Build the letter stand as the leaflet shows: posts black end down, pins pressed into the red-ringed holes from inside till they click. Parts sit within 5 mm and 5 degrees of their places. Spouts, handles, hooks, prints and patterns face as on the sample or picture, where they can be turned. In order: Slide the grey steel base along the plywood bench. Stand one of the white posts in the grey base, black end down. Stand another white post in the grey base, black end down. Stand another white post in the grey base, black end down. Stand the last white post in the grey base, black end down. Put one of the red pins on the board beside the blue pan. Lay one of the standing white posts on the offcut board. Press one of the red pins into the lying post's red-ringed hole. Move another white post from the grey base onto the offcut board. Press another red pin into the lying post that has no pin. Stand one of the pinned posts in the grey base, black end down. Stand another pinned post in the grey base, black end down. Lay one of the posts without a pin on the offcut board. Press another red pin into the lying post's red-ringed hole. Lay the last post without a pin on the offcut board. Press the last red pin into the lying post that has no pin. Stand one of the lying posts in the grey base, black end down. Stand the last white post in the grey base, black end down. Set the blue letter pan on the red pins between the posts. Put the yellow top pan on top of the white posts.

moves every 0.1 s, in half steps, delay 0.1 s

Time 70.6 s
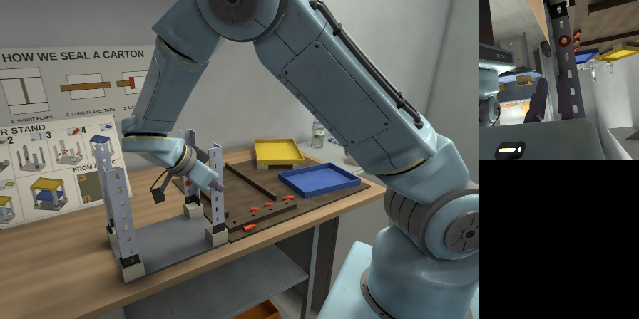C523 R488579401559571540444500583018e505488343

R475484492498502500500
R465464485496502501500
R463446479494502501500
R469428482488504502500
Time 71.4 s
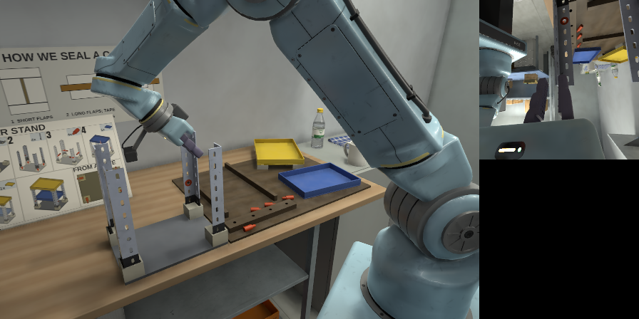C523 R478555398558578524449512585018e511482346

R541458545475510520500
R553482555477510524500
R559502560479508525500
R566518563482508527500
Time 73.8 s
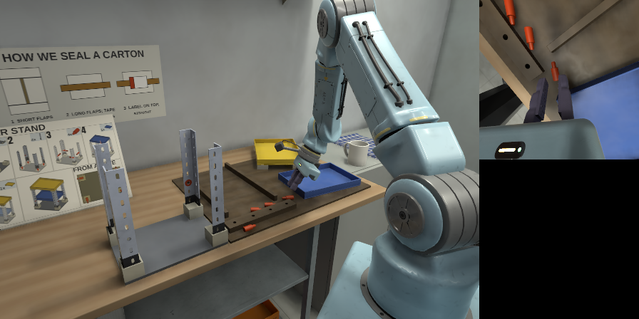C523 R540609456455589493483499599018e556493419

hold
hold
R500500500
R500502500500500500503
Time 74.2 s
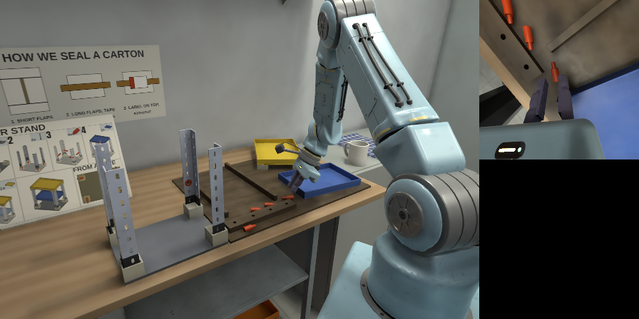C523 R540610456454588494484499599018e556494420

R500508500
R500518500
R500528500
R500532498
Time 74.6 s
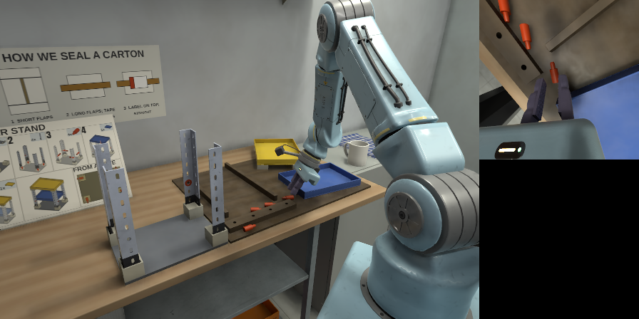C523 R540613456454589494484499599021e556495421

R500526498
R500516498
R500506500
hold
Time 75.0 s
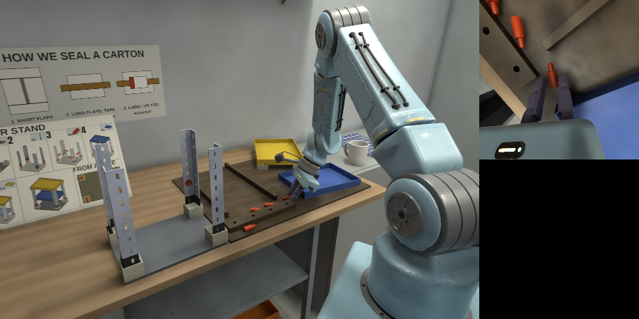C523 R540617455454588494484499599021e557499424

hold
hold
R500500500500500500479
hold
hold
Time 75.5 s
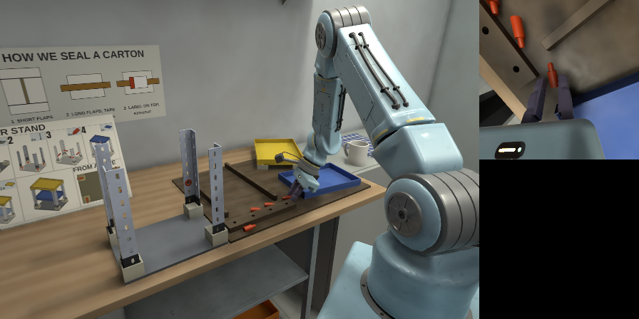C523 R540618455454588494484499599017e557499424

hold
hold
hold
hold
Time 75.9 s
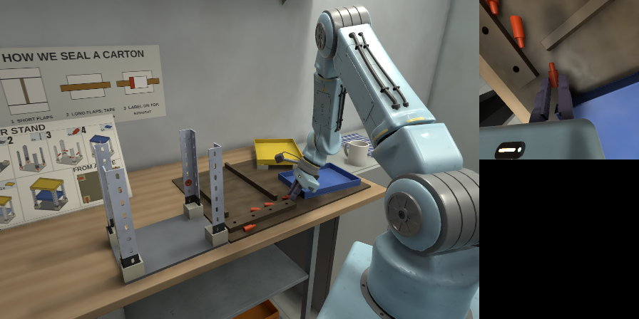C523 R540618455454588494484499599012e557499424

hold
R500492500
R500482500500498500500
R498472498502494500500
R498468500502486500500
R496470499504478499500
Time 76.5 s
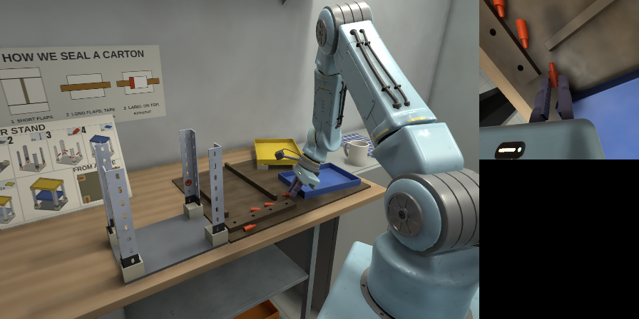C523 R540614455454589493482498598012e556497422

R494476499506470501500
R492480497508466501500
R492482499508464501500
R492484499508462501500
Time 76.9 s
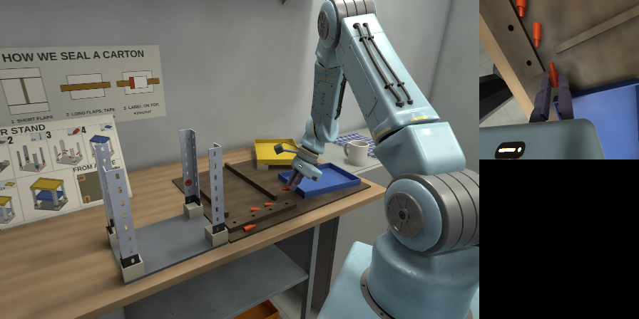C523 R539608455456589488462494592012e556494419

R494486499507462503500
R494486499507462503500
R492486499508462501500
R492486499508464501500
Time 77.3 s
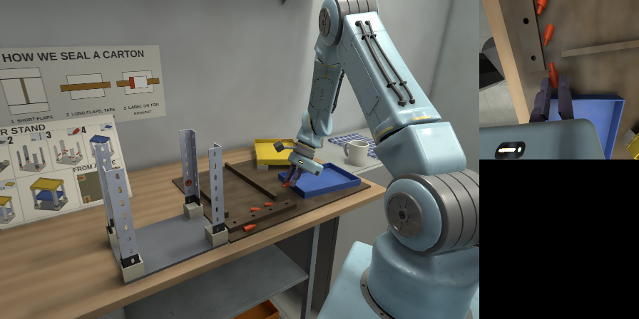C523 R537605455460589480435488575012e556492418

R494486499508464501500
R494486499508462501500
R492484497508462501500
R492484497506462501500
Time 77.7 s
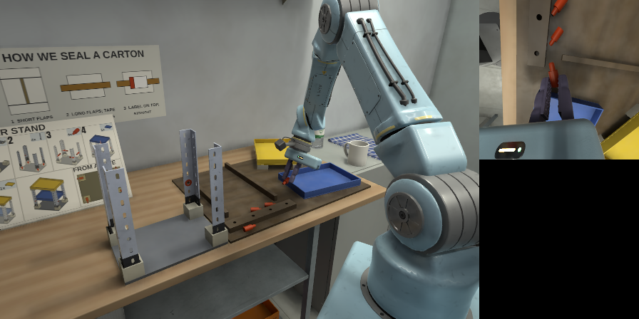C523 R536602455465590475419484556012e556492417

R492482497506462501500
R489482496504462499500
R489480496504462499500
R489480496504462499500
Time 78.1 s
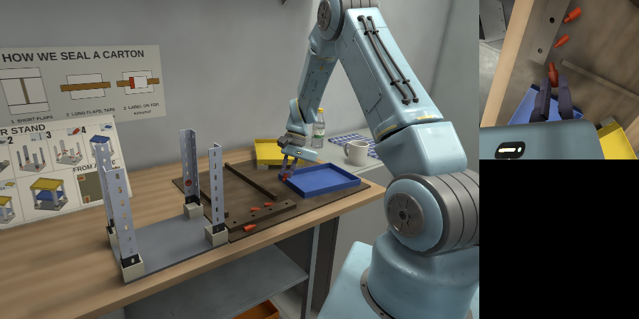C523 R534598454473592470406482529012e555490416

R487480494504462497500
R487482494502462498500
R489480494502462500500
R489480496504462499500
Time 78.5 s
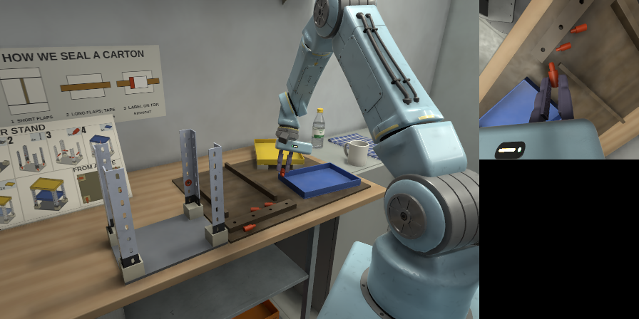C523 R531594453483593466402483501012e553489414

R487480494504462499500
R487480492502462498500
R487478492502462498500
R482476490500462498500
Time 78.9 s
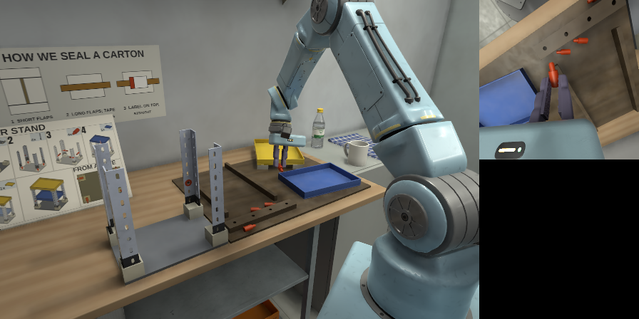C523 R528589451496594465406484469012e550487411

R482476488497462496500
R482474488497462496500
R480474489499462496500
R482474488499462496500
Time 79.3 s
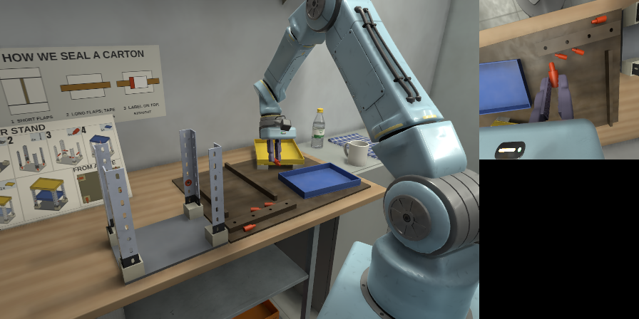C523 R525584449507593464417485446012e547486409

R482474488497462496500
R480472485495462495500
R475472483495462495500
R473470482495462495500
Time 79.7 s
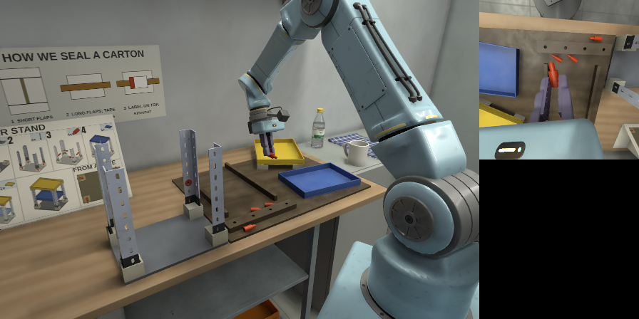C523 R521578447520592466435487425012e544485406

R473468480493464495500
R470466478493464493500
R468468476493462493500
R468468474491464493500
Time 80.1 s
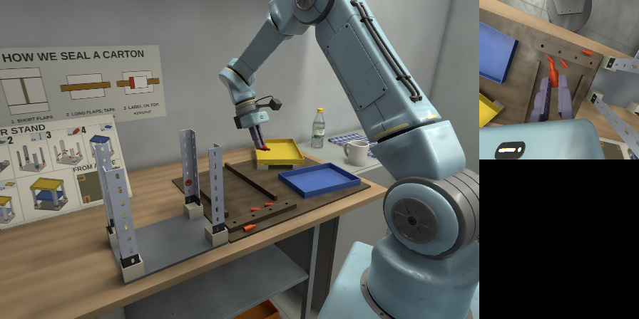C523 R515571442533589470458486410012e540484402

R466466473489464494500
R463464469489464494500
R459462466487464494500
R456462462487466492500
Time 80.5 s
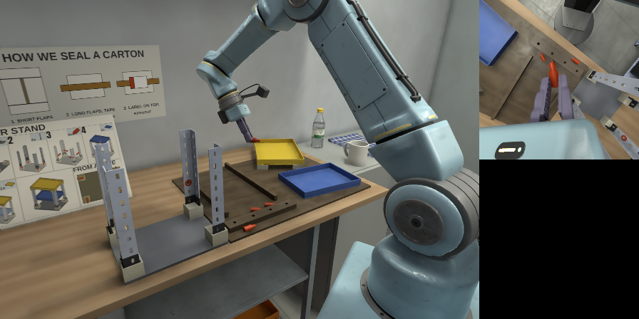C523 R506562435547585475487479403012e534483396

R454464460485466492500
R449466453483466492500
R446466449481468493500
R441468444481470493500
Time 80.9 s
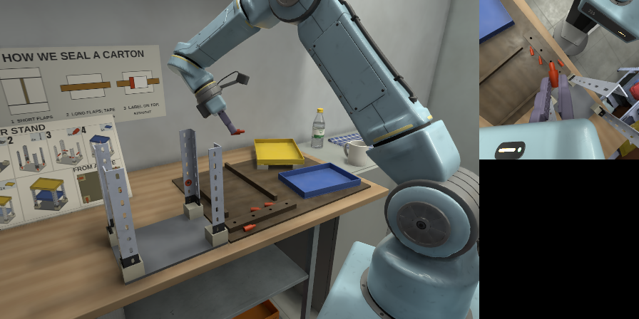C523 R495554426558579479510468406012e526485392

R436474439479470493500
R435486431477470493500
R439500430475472496500
R446524433475476496500
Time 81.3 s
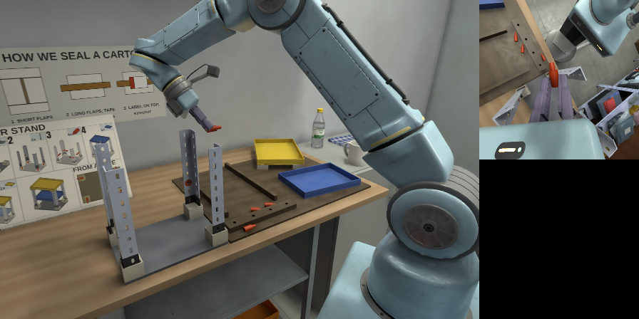C523 R483550414565573481527454415012e519488388

R454550438475480498500
R475574453479484497500
R494590471484488498500
R508598487488492500500
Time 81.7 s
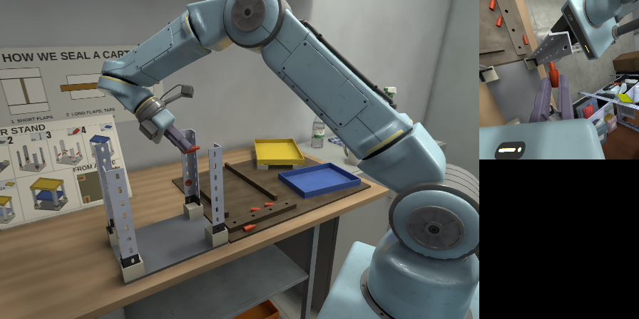C523 R474562400571567479539438431012e508498388

R520602499490496501500e493536537
R527596506490496501500e496538541
R528586510492498497500
R525568508491498495500
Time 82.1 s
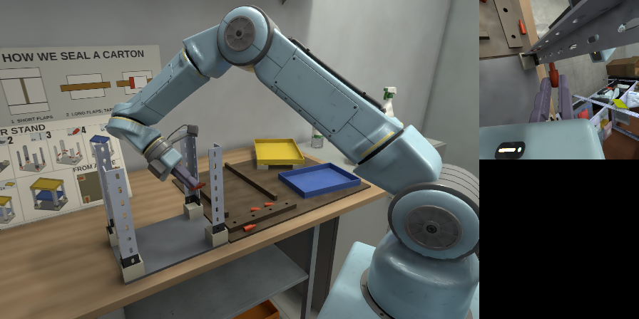C523 R477581399572566477541433438012e506504393

R521550507491500495500
R515532506493500497500
R507518503495500497500
hold
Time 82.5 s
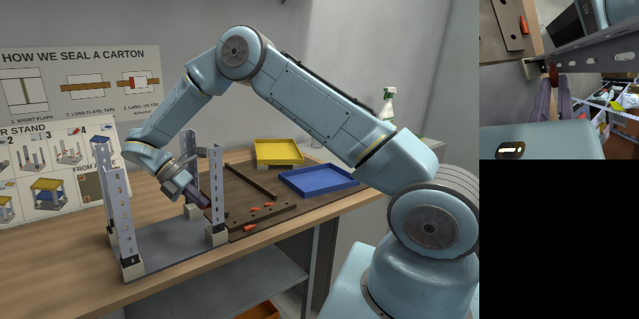C523 R482593401574562473539428442012e505510398

R502502502
hold
hold
R502498502498498502500
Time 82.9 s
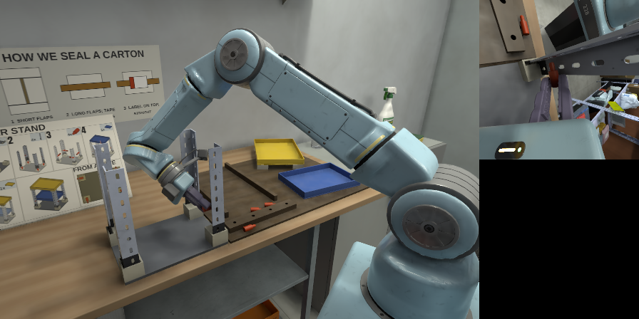C523 R482594401575561473538427443012e504511399

R507498503
R509498505501498504500
R509500505503498504500
R509500505505498503500
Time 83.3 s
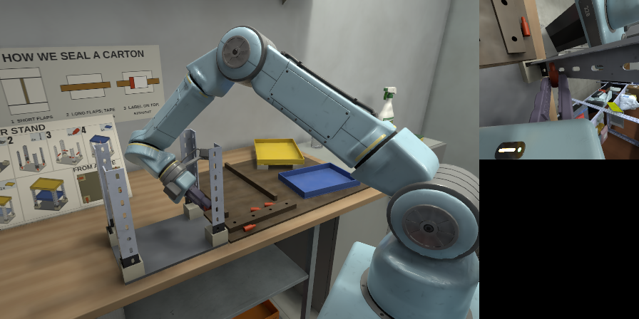C523 R483593402574562474541428444012e506509399

R509500505507500505500
R511500506507500505500
R511500506507500503500
R511500506507500503500
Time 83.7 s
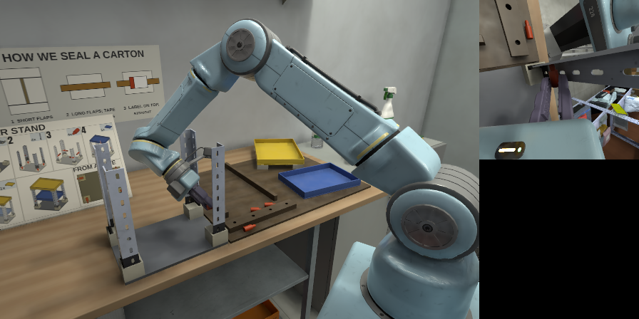C523 R485593403572566477544432441012e508507399

R511500506507500503500
R511500508507500503500
R511500508
hold
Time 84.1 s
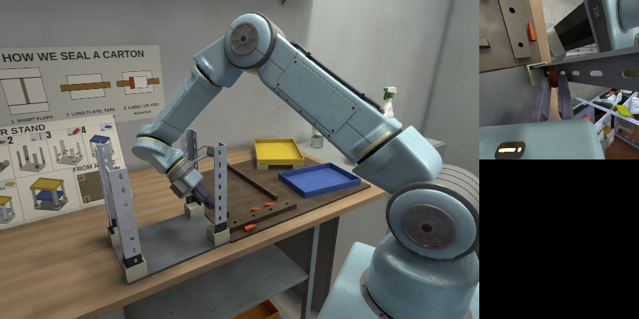C523 R486593403569569479546436438012e510505399

hold
R507500505496504501500
R507500505488508504500
R507500505481512507500
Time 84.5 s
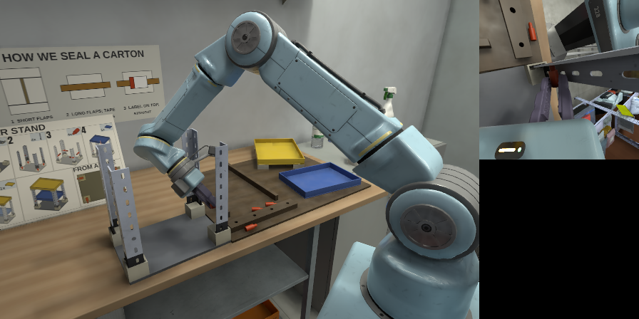C523 R487593404569569478545435439012e510504399

R509500505477516509500
R509500505479516507500
R509502505482510505500
R507502503490506503500
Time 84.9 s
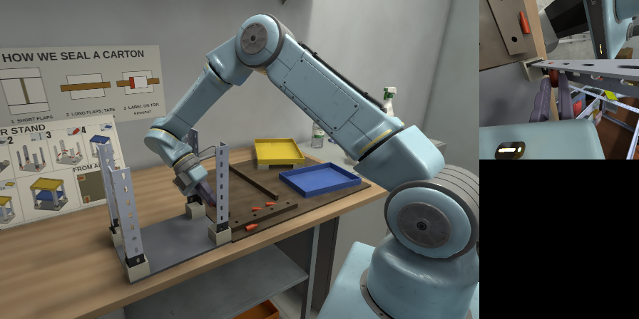C523 R487593404561569461544430444012e515505405

R507504503496502501500
hold
hold
R506504501502502502500
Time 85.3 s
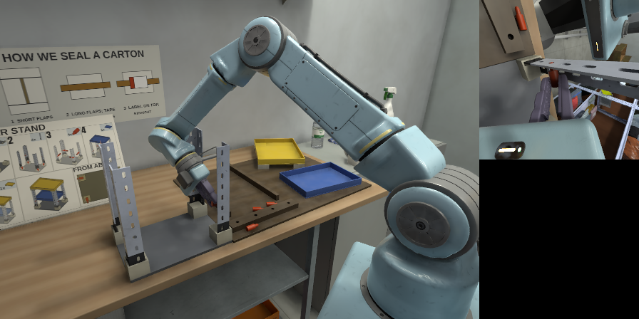C523 R487593405560568457544428447012e516506407

R506506501507504505500
R508506501509504507500
R508508501511506508500
R508508503509506507500
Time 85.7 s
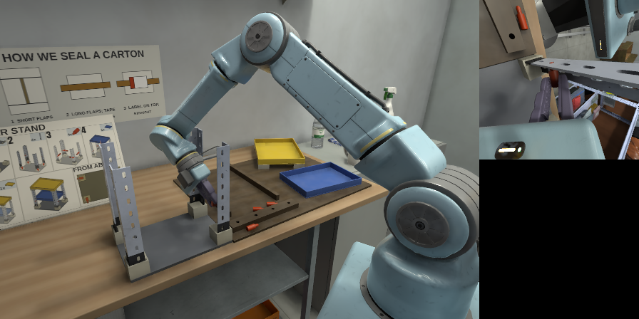C523 R487593404557571459545431443012e517504406

R510508502507504505500
R510508502505502503500
hold
hold
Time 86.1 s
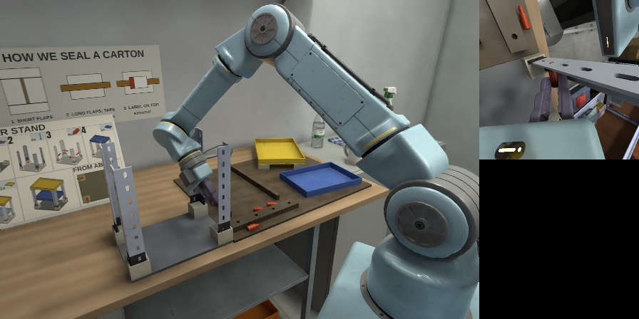C523 R488593405552576461546437438012e519501405

R508508501493498497500
R508508501487498494500
R510508501484498490500
R510508501487498492500
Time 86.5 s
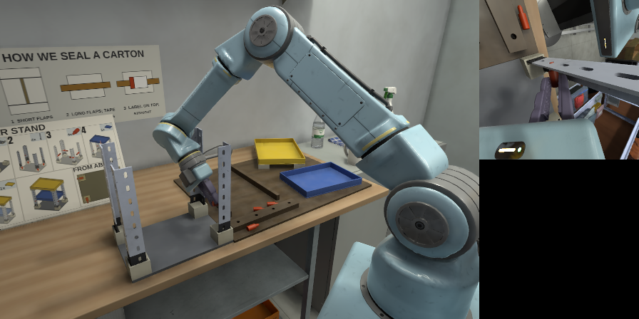C523 R488593405555573459545433441012e518503406

R510508501491500495500
hold
hold
R508510501505502503500
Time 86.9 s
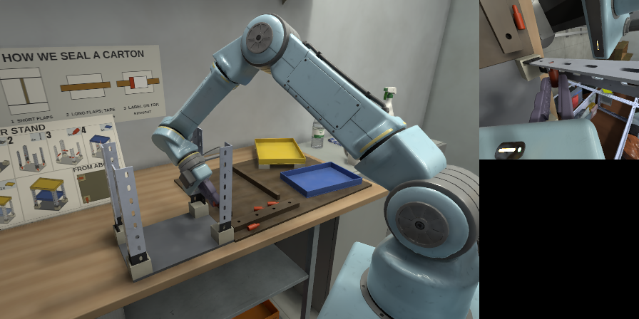C523 R488593404558568456543428445012e517505408

R510512501511502506500
R510512502514502510500
R510512502514502510500
R510512502509502507500
